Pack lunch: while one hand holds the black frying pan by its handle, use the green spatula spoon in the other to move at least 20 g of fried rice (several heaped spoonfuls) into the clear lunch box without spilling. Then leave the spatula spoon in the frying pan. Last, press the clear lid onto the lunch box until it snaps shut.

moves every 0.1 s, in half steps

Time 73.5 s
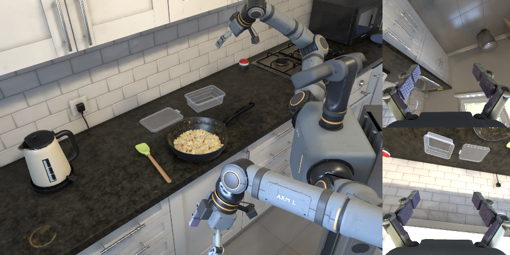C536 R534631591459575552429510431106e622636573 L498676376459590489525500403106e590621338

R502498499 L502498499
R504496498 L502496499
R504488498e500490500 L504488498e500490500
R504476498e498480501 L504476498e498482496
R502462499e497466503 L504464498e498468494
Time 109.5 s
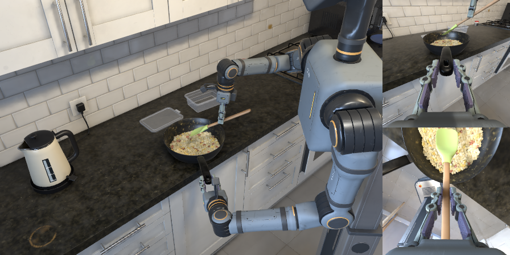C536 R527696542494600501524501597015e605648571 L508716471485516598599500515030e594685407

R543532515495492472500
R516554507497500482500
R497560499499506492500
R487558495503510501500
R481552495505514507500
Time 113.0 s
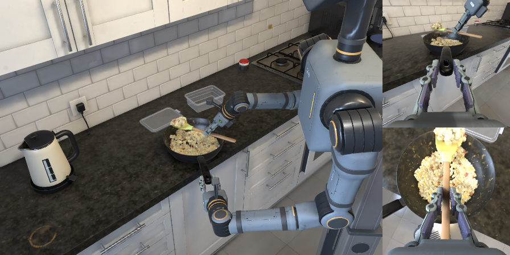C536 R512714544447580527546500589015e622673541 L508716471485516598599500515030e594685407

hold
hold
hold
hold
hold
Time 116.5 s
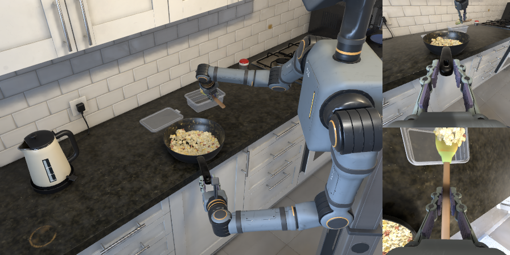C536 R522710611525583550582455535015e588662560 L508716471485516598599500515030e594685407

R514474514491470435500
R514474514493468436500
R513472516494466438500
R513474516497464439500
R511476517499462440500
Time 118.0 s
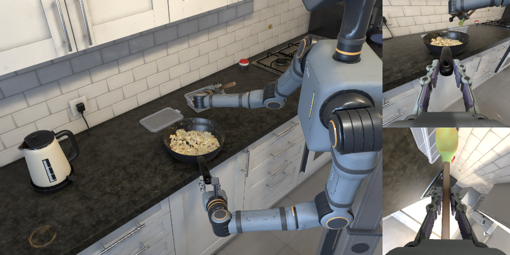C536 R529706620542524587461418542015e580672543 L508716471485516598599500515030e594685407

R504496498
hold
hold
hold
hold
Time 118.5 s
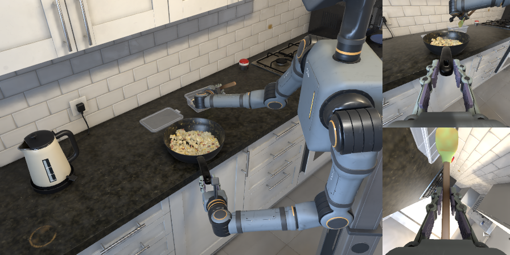C536 R529705620541524588461418541015e581673544 L508716471485516598599500515030e594685407

hold
hold
R498492494497508508500
R494488492492518516500
R487480490485534532500
R485478489479546543500
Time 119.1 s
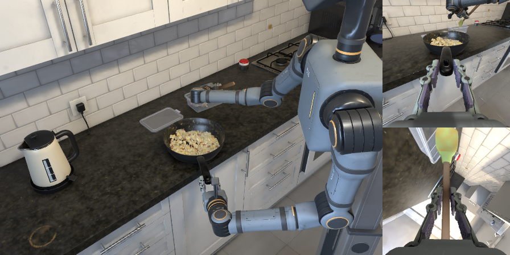C536 R528704619549535580477416550015e577671545 L508716471485516598599500515030e594685407

R483482485480552556500
R485488485481550560500
R488488492483536554500
R490480506482516546500
R494468522476486531500
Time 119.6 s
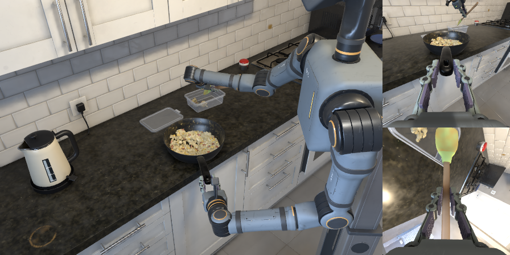C536 R524701618548566558525426562015e571662552 L508716471485516598599500515030e594685407

R498456531473460518500
R499446524468442507500
R500444504468438500500
R501446480467438494500
R501450461468442489500
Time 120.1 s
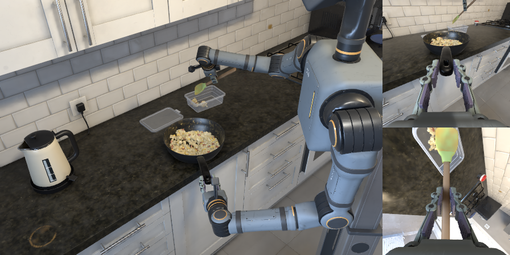C536 R523691621523580556501443582015e589652568 L508716471485516598599500515030e594685406

R500458446469448487500
R498464438471454486500
R499472434471458488500
R500478431473460487500
R499484429472462490500
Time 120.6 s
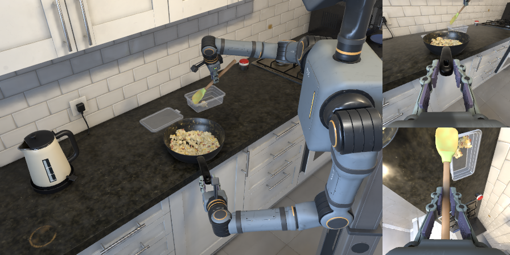C536 R522683607513590542463465586015e596640575 L508716471485516598599500515030e594685407

R496492428472464490500
R496498428470466491500
R496506428471466492500
R495514431470464495500
R494526433469462498500
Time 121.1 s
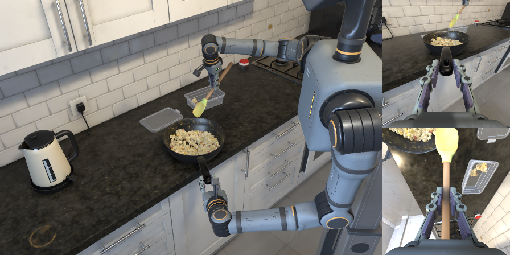C536 R521685591509597524439487578015e597638576 L508716471485516598599500515030e594685407

R491540437466460501500
R489554442467462503500
R488570455476468504500
R488580466484476502500
R489578474
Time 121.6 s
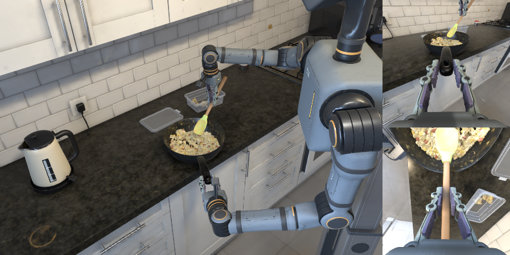C536 R518699581505600505421501562015e597646573 L508716471485516598599500515030e594685407

R489570479
R491558482498500505500
R490552480494500507500
R489542479489500511500
R482536473486500512500
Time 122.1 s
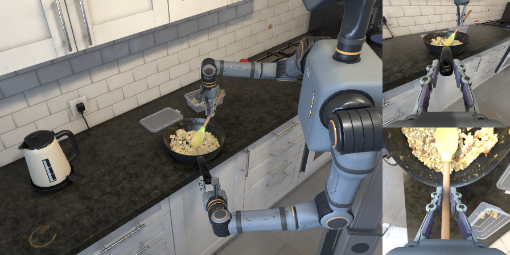C536 R515711577502600501421501561015e595656566 L508716471485516598599500515030e594685407

R481532469483500516500
R477532466481500516500
R479532463480500515500
R476532462480500515500
R476528462484500513500
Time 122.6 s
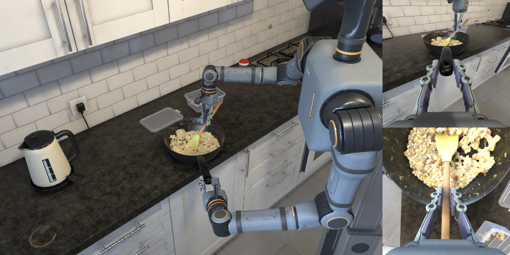C536 R510719571490599486421501561015e596659563 L508716471485516598599500515030e594685407

R476524462486500512500
R477516464487500512500
R478510468489500509500
R483500475490500508500
R486494477489500509500
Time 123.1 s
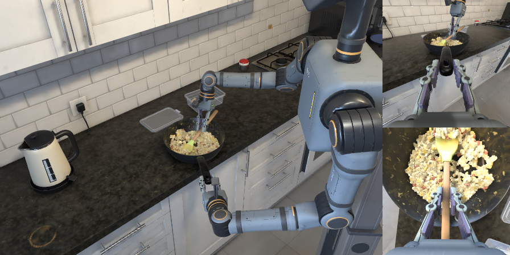C536 R504723563481595475421500561015e594663560 L508716471485516598599500515030e594685407

R491488482489500509500
R492484486489500509500
R496482491487500510500
R500480496486500512500
R506478504484500513500
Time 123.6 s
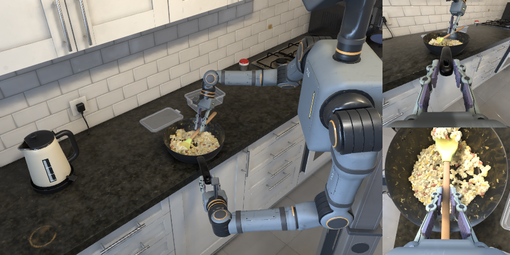C536 R503720561474590466421500561015e596661562 L508716471485516598599500515030e594685407

R510476509482500514500
R515472515480500515500
R518472518480500515500
R518474517486500512500
R513480512489500509500
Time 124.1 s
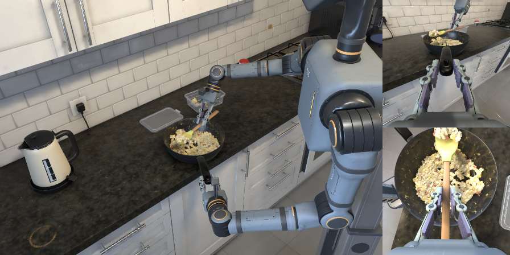C536 R506715565465582454421500561015e602652569 L508716471485516598599500515030e594685407

hold
hold
hold
hold
hold
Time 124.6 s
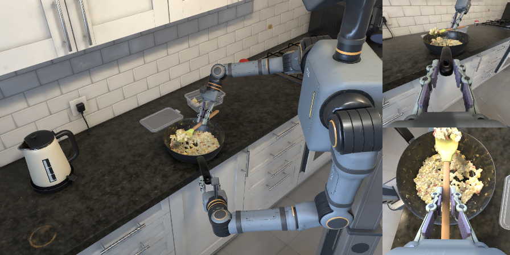C536 R506714566464580453421500561015e603650570 L508716471485516598599500515030e594685407

hold
hold
hold
R500494500500504500500
R496492500500510500500
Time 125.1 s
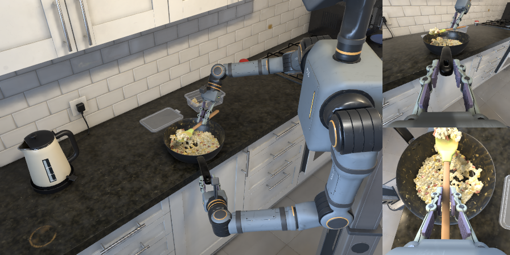C536 R506714566463581453422501562015e603650570 L508716471485516598599500515030e594685407

R490488502501518502500
R484486502501526502500
R478482505501536502500
R474480506500542500500
R475480508500544500500
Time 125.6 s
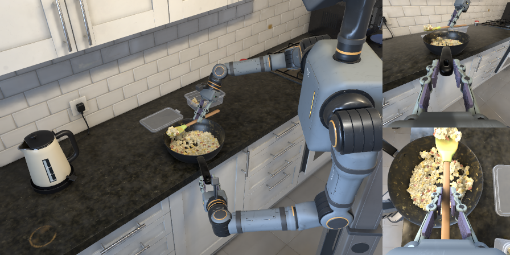C536 R502711567454581463437500577015e605646573 L508716471485516598599500515030e594685407

R478482509498544501500
R480484510499546503500
R483486511501546502500
R487488512500546500500
R491488515500546500500
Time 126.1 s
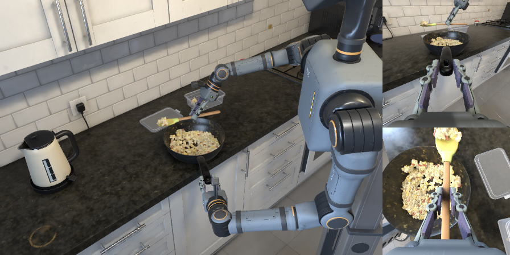C536 R496709570443581483471500596015e607641575 L508716471485516598599500515030e594685407

R496492517498546501500
R501494519501544502500
R506496521501544502500
R510498524500546500500
R514500524500546500500
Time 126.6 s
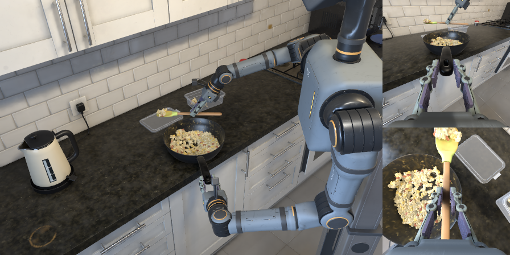C536 R497708575441581504506500600015e608638576 L508716471485516598599500515030e594685407

R518502527500546500500
R522502528501544502500
R523504530501544502500
R527504528500542500500
R527506530500542500500
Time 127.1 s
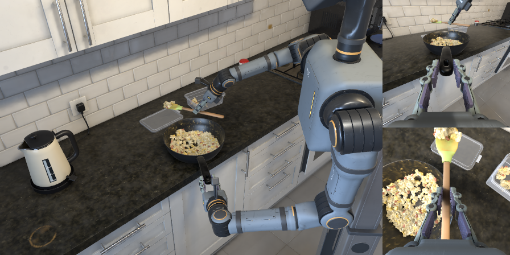C536 R501710582445580523539500592015e610639575 L508716471485516598599500515030e594685407

R529506529500540500500
R529506529500540500500
R532506530500540500500
R532506530501540502500
R530506531501540502500
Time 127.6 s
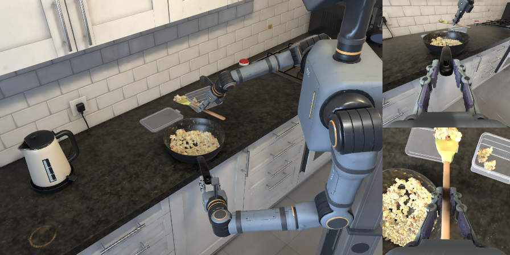C536 R508712590455580539566501575015e611641574 L508716471485516598599500515030e594685407

R527506530502540499500
R528506532502540499500
R528506532502540499500
R527506534501540502500
R524504533500542500500
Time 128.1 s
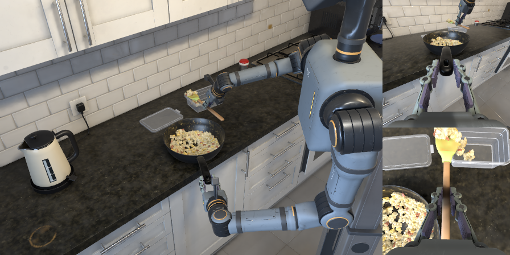C536 R513714597469580551586501551015e610649570 L508716471485516598599500515030e594685407

R524506538500542500500
R521504537502542499500
R520502539502536495500
R521498535500532489500
R521492530498520475500
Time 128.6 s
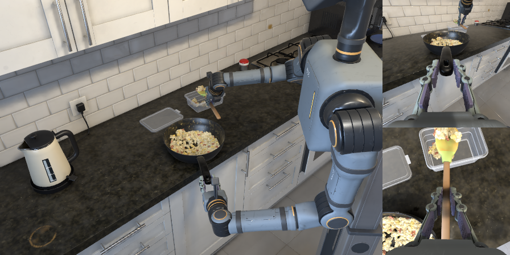C536 R518715606489582557597496524015e605656566 L508716471485516598599500515030e594685407

R521486524496510463500
R518480517492496449500
R515476511489486442500
R515474509488480438500
R515474511489476437500
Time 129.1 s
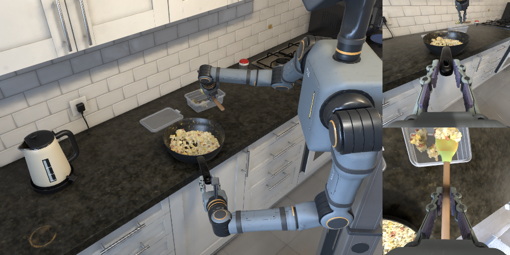C536 R521711610520584550586461532015e590661561 L508716471485516598599500515030e594685407

R516474513491474437500
R515472515491470437500
R513472516492468438500
R511472517494466438500
R511476517497464441500
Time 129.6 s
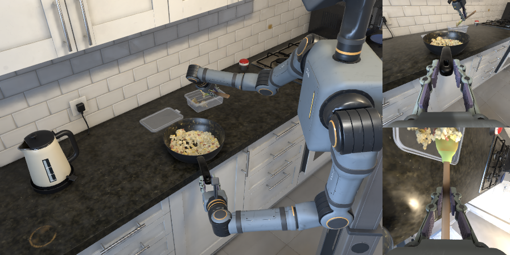C536 R524707614544574551554433550015e574663554 L508716471485516598599500515030e594685407

R511478517500462442500
R513482516503460443500
R515486515507458443500
R516492513510456446500
R517498510514454449500
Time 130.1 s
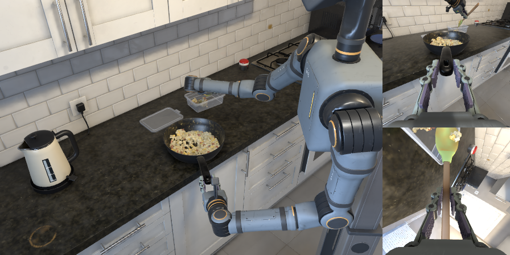C536 R526704618554551567504419558015e570665548 L508716471485516598599500515030e594685407

R518502508518456454500
R518506506520460459500
R515504505517468467500
R512504502512476476500
R509500501507486486500
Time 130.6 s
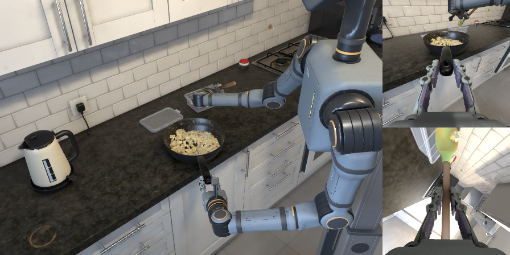C536 R529705620542526587462418543015e579672544 L508716471485516598599500515030e594685407

hold
hold
hold
hold
R498494496497508508500
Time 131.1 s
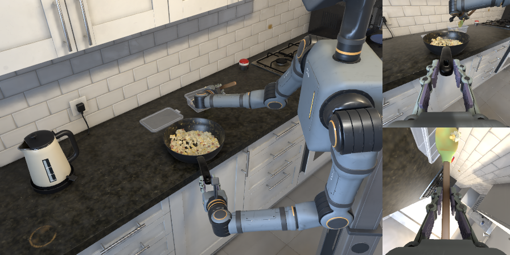C536 R529705620542524588461418541015e581673544 L508716471485516598599500515030e594685407

R496488495492518516500
R488482492485534532500
R485480489481544544500
R483484485481552555500
R486490482485552563500
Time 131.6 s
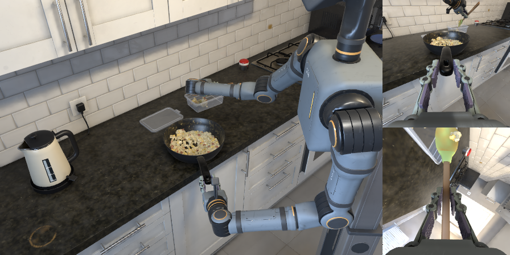C536 R526703618554548569500418557015e571667547 L508716471485516598599500515030e594685407

R487500479490552567500
R490508476496548569500
R489516474501546571500
R491522473505542571500
R489526474509538574500
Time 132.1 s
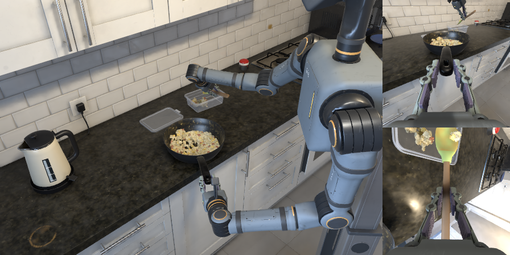C536 R523706613541575551561435546015e574663554 L508716471485516598599500515030e594685407

R490530476511536575500
R489530479514532576500
R487532479514528576500
R485530480514522576500
R484528481512512573500
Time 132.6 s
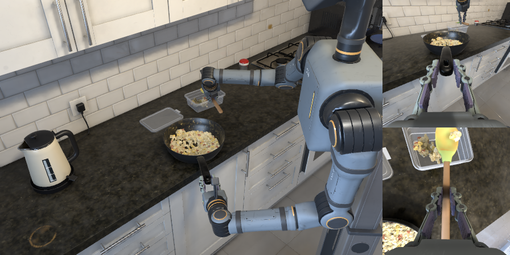C536 R520713609506583555595478523015e594661561 L508716471485516598599500515030e594685407

R483524479507492555500
R480520478504470535500
R478514479500450515500
R477510481499436503500
R477506486498428496500
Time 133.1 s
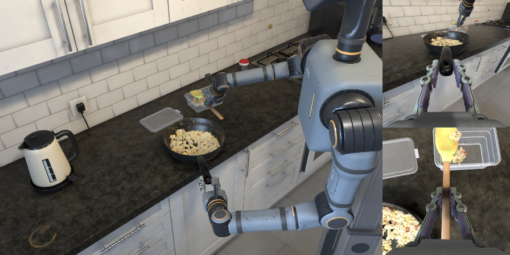C536 R515718605474581552587497549015e608653568 L508716471485516598599500515030e594685407

R474502489500426494500
R471498492499426492500
R468496496499426492500
R470492499498426494500
R473488502498426494500
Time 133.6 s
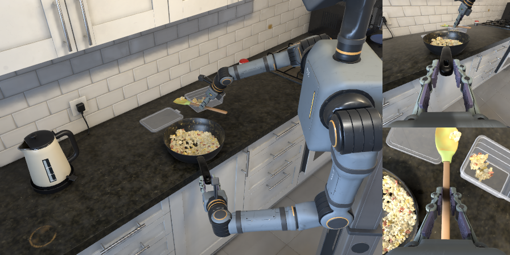C536 R508718605455584529547495588015e609642574 L508716471485516598599500515030e594685406

R480484504498426496500
R485482506500426496500
R495482509500426496500
R505480511500428494500
R515480511498428494500
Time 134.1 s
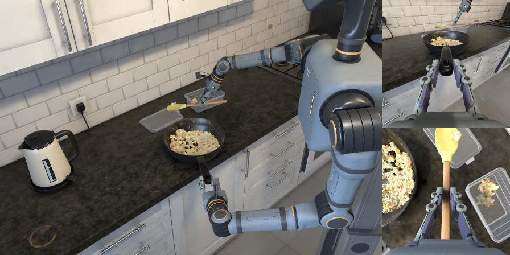C536 R505715607450587503498495600015e605639576 L508716471485516598599500515030e594685406

R524480512498428496500
R531480513499426498500
R539480516499426498500
R543482515498428496500
R547484513500428496500
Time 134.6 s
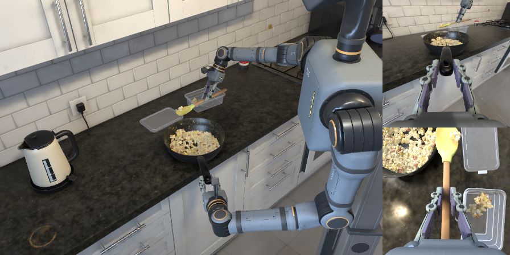C536 R513711611460588472440498580015e597643574 L508716471485516598599500515030e594685406

R545486505500432496500
R539488495500438496500
R524490469504452494500
R504492440508468493500
R487494410511482491500
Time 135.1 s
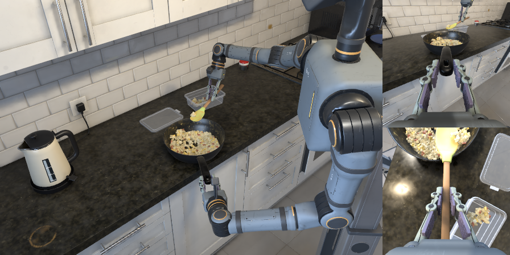C536 R518709606477590462414499551015e589644573 L508716471485516598599500515030e594685406

R476492393511494491500
R469492383512498493500
R469494381510500494500
R469498387509500496500
R472508401508500494500
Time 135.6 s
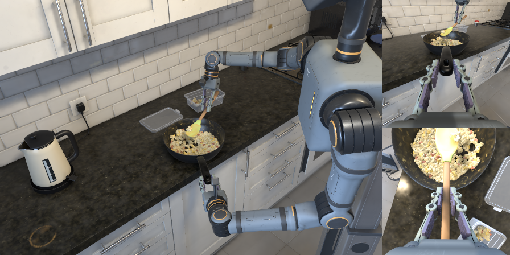C536 R511709583483594470413500549015e597646572 L508716471485516598599500515030e594685407

R479526428
R489542457502500499500
R497552482
R502552495499500503500
R504544498
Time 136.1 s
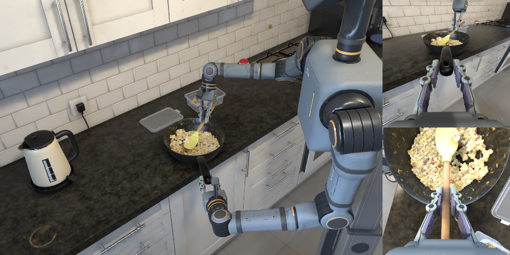C536 R508719574484594471413500549015e595656566 L508716471485516598599500515030e594685407

R504534498499500503500
R504522498
R502514499
hold
hold
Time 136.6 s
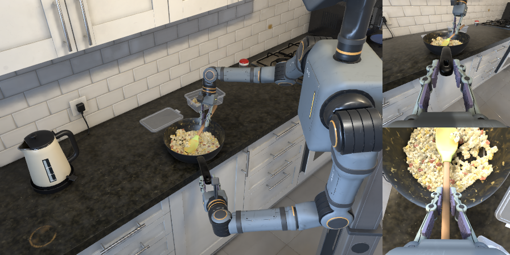C536 R508723574483594471413499549015e594658564 L508716471485516598599500515030e594684407

hold
hold
hold
hold
hold
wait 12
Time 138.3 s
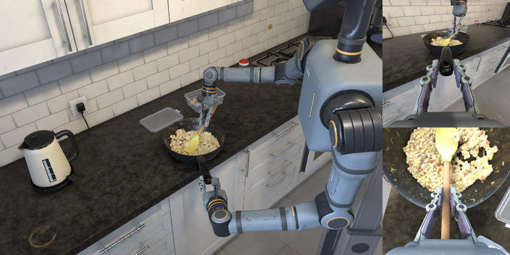C536 R508723574483594471413499549015e594659564 L508716471485516598599500515030e594685407

hold
hold
hold
hold
hold
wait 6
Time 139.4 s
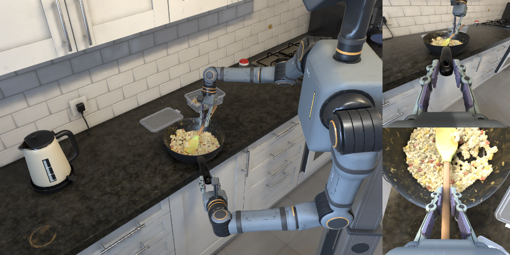C536 R508723574483594471413499549015e594659564 L508716471485516598599500515030e594685407

hold
hold
hold
hold
hold
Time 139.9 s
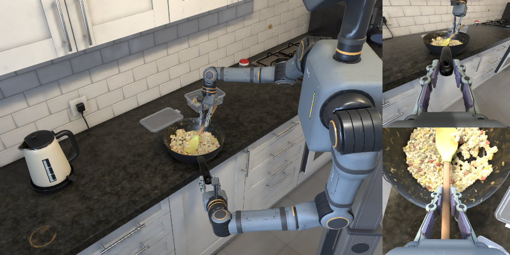C536 R508723574483594471413499549015e594659564 L508716471485516598599500515030e594685407

hold
hold
hold
hold
hold
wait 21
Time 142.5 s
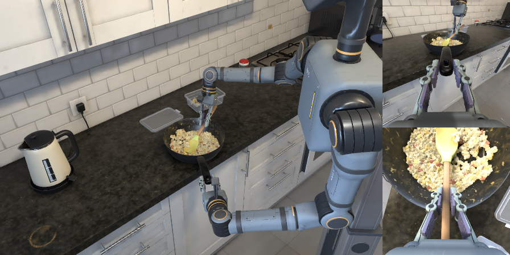C536 R508723574483594471413499549015e594659564 L508716471485516598599500515030e594685407

hold
hold
hold
hold
hold
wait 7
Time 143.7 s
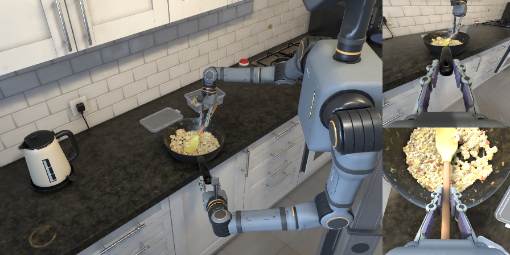C536 R508723574483594471413499549015e594659564 L508716471485516598599500515030e594685407

hold
hold
hold
hold
hold
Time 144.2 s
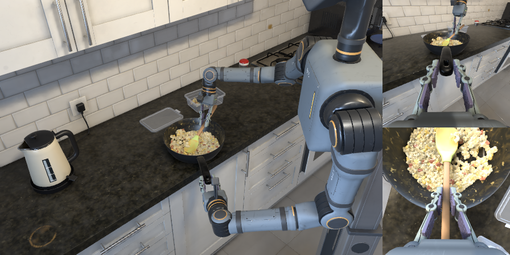C536 R508723574483594471413499549015e594659564 L508716471485516598599500515030e594685407

hold
hold
hold
hold
hold
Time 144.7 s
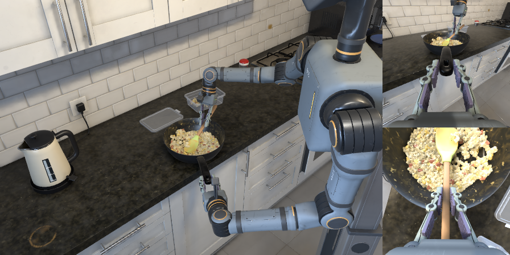C536 R508723574483594471413499549015e594659564 L508716471485516598599500515030e594685407

hold
hold
hold
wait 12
R502498499
hold
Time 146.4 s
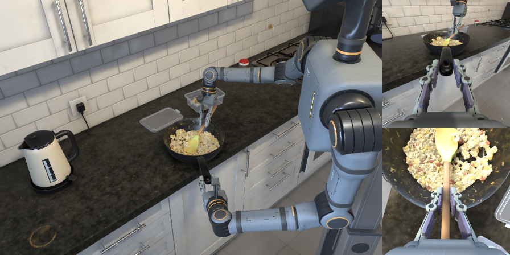C536 R508723574483594471413500549015e594659564 L508716471485516598599500515030e594685407

hold
hold
R503498497500500500531 L501498497500500500536
hold
hold
